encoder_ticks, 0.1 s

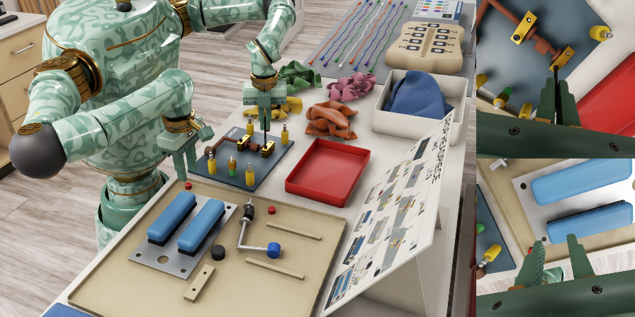R joints 107 58 -92 134 -121 109 45, 382 -215 131, 1 0 -100, -6 -100 -1, 30. L joints 110 23 -98 105 -115 102 -17, 460 59 118, -1 1 -100, 92 39 -1, 4. Torso joints 242. Base. Camera 881 -894 737, -39 72 -57, 90 44 -6
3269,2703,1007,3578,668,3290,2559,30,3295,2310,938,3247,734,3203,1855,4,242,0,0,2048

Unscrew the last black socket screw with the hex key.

3270,2704,1007,3578,668,3290,2559,30,3324,2307,904,3248,773,3165,1527,0,242,0,0,2048
